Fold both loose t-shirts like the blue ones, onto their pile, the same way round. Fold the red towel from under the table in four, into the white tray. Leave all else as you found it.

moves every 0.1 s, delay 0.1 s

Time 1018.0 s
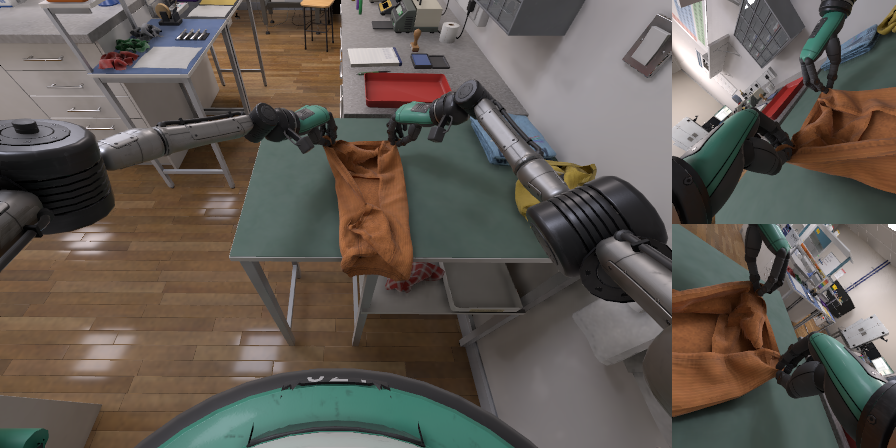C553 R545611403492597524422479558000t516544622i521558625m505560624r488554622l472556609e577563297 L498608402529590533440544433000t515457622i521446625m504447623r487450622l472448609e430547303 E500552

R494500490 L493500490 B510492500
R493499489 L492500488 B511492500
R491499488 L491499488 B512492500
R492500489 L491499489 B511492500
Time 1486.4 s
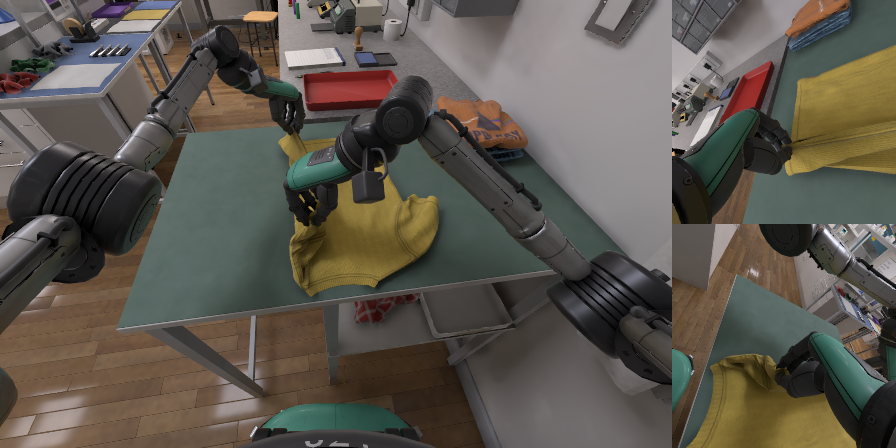C551 R495583323497600501403497525000t515542623i520556626m503554625r487549622l472551610e585575283 L476588398504600503424505435000t517455621i521441625m504443624r488446622l473444610e442549301 E500545

R507512501 L504507501
R504507500 L503505500
R501502499
hold
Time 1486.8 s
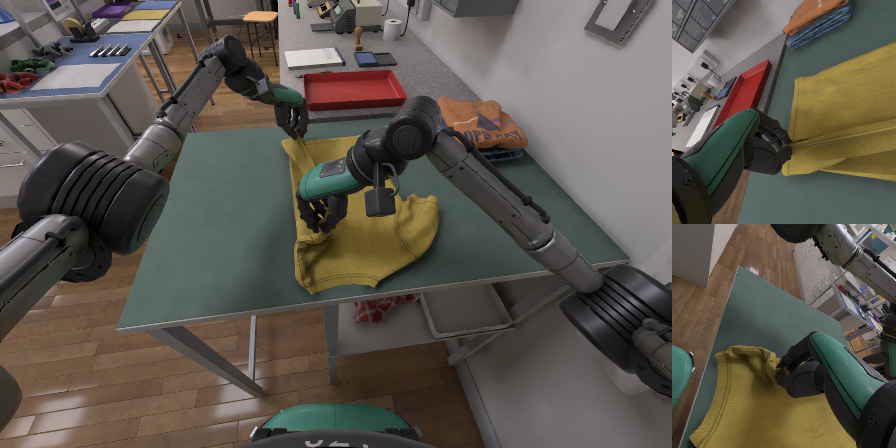C551 R498587323497600501403497525000t515542623i520556626m503554625r487549622l472551610e588576280 L478592398504600503424505435000t517455621i521441625m504443624r488446622l473444610e444550301 E500545

R500500500
hold
hold
R499500497502502504500 L498501500
R498501494503503509500 L497502499
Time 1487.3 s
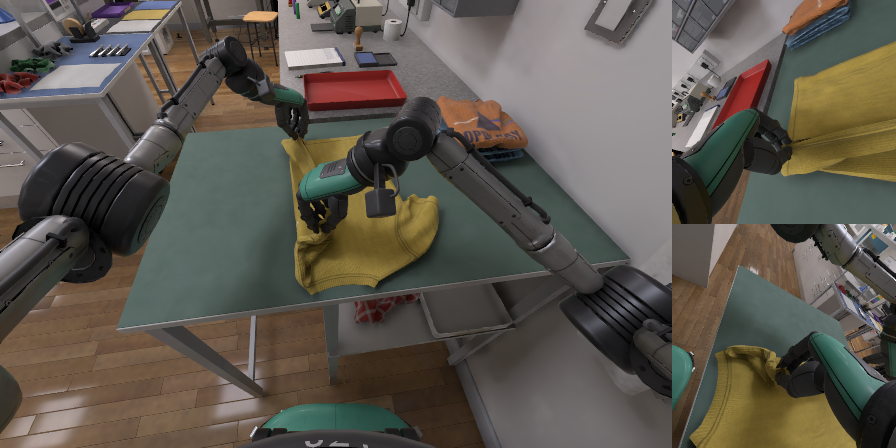C551 R498587323496600501403496526000t515542623i520556626m503554625r487549622l472551610e588576280 L478592398504600503424505435000t517455621i521441625m504443624r488446622l473444610e444550301 E500545

R497502493503504510500 L497502499
R497502493503504510500 L497502499
R497502494503503510500 L497502500
R497503494503503511500 L497503500
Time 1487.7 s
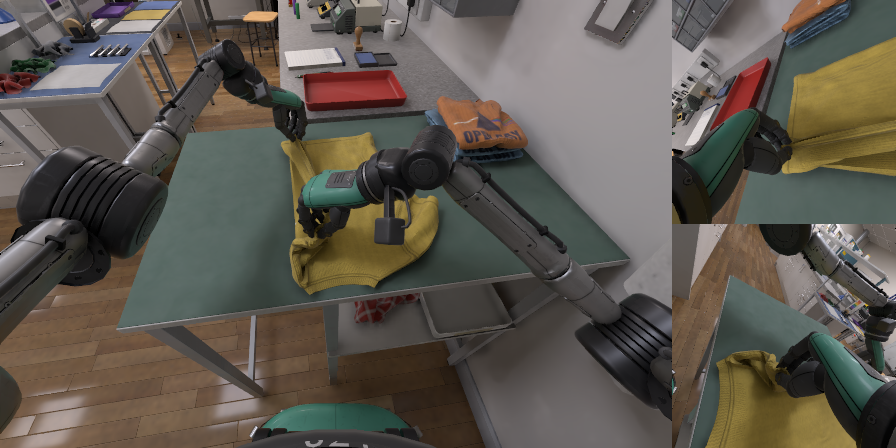C551 R496588321481598507407480531000t515542623i520556626m503554625r487550622l472551610e592581273 L477593398504600503424505435000t517455621i521441625m504443624r488446622l473444610e443551301 E500545

R499504495504503511500 L498502500
R501505495504502510500 L499502499
R502505496504502509500 L500502500
R502505496504501510500i500486495m501494498 L500503500
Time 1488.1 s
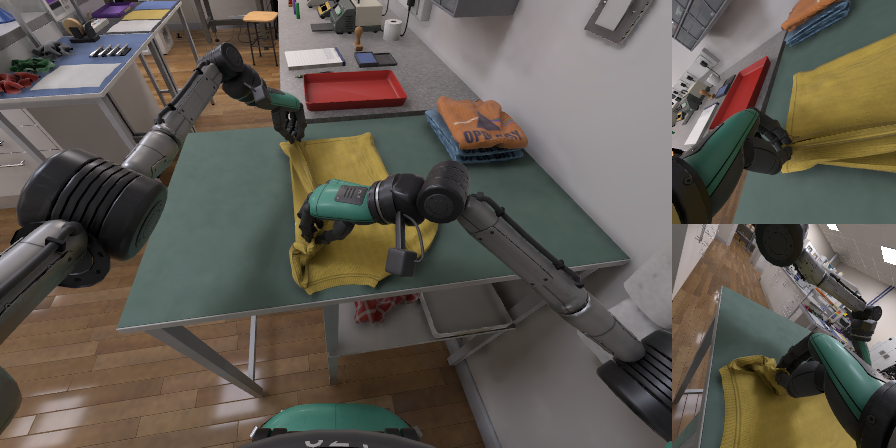C551 R495590319465593514413463532000t515542623i520556626m503554625r487550622l472551610e597585261 L476594398504600503424505435000t517455621i521441625m504443624r488446622l473444610e442551300 E500545

R502506496504501510500 L500503500
R502505496503502509500t502519492m501494497 L500503500
R501503497502501506500
Rt502520492r500498499
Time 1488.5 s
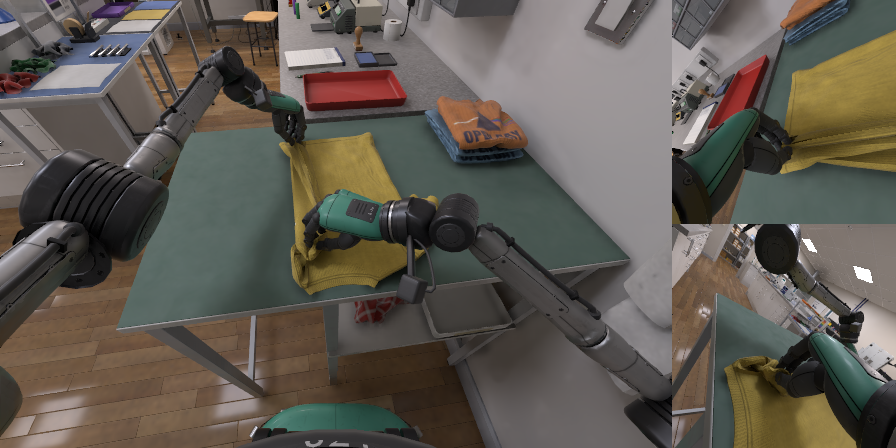C551 R496592318454587518419451532000t515542623i521556626m504553625r487550622l472551610e600587254 L476596398504600503424505435000t517455621i521441625m504443624r488446622l473444610e443551300 E500545

hold
Rl500499500
Rt502520491m500494497
R500500499i499485494
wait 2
Ri500485494
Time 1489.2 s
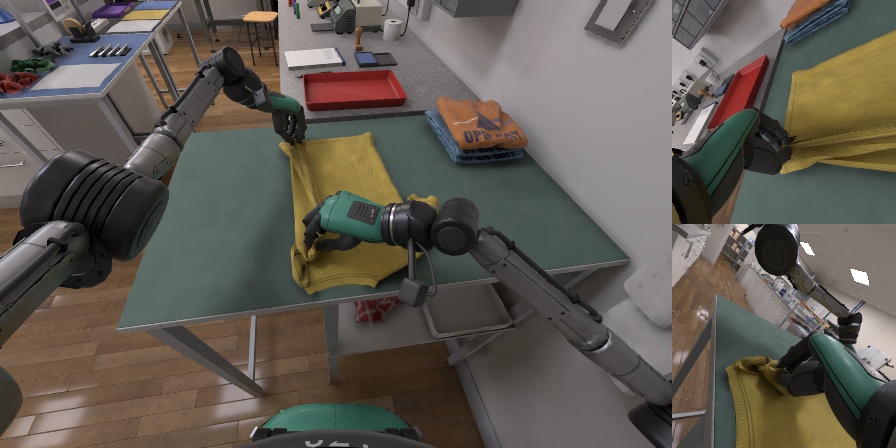C551 R496592318454587519419450531000t515543623i521556626m504553625r487550622l472550610e601587253 L476596398504600503424505435000t517455621i521441625m504443624r488446622l473444610e443551300 E500545

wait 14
R501501501498500497500t502518492i499486494
R501502502497500495500t501510495i499492496m501498498r501503500l500504500
R501502503498500494500t500497500i500500499m501504500r501507500l500509500
R501502503498500493500t500494501m500503500r501507500l500507500
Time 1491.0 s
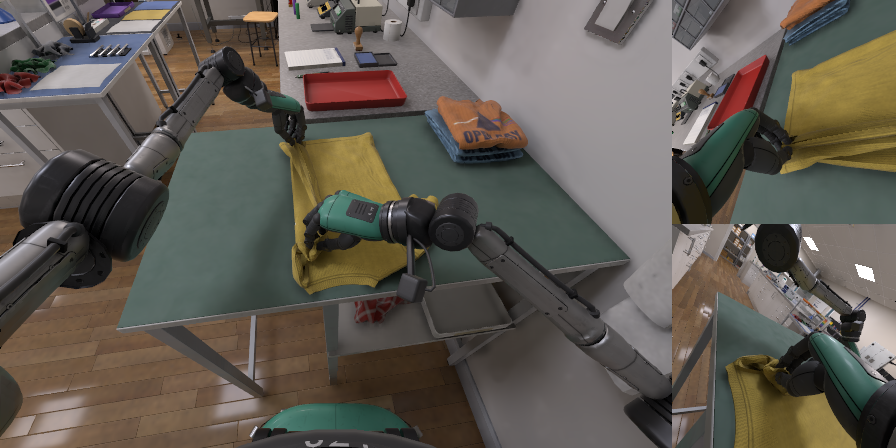C551 R496593318457589517417454532000t515543623i521556626m504554625r487550622l472551610e600587255 L476596398504600503424505435000t517455621i521441625m504443624r488446622l473444610e443551300 E500545

R501502502497500493500t500488502i500507500m500508500r501508499l500508500
R502502502497501494500t500485501i500511500m500510500r500509499l500508500
R503501502498501494500t500490500i500508500m500508500r500509500
R503501502498500494500t500499500i500501500m500501500r500502500
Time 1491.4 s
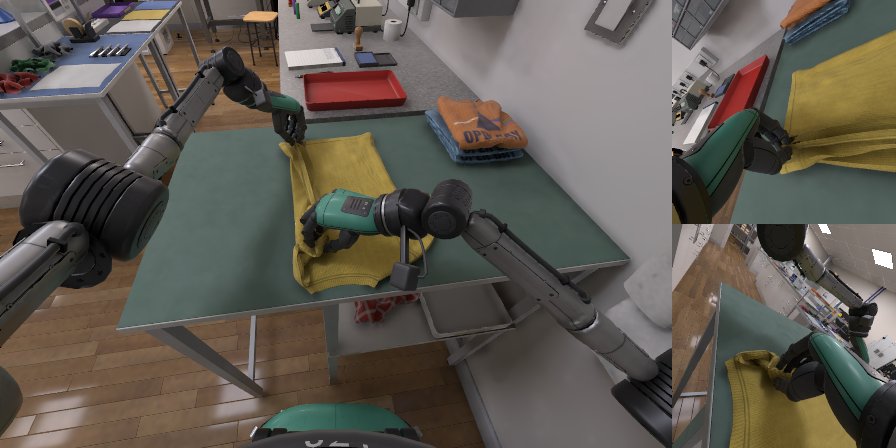C551 R497594319466593513413464534015t515532625i521562625m504562625r488561621l472562610e599586259 L476596398504600503424505435000t517455621i521441625m504443624r488446622l473444610e443551300 E500545

R506501503498501494500t500499500i500501500m500501500r500503500l500505500
R510501504498502495500
R513500505498503496500t500499500
R514500505498503496500
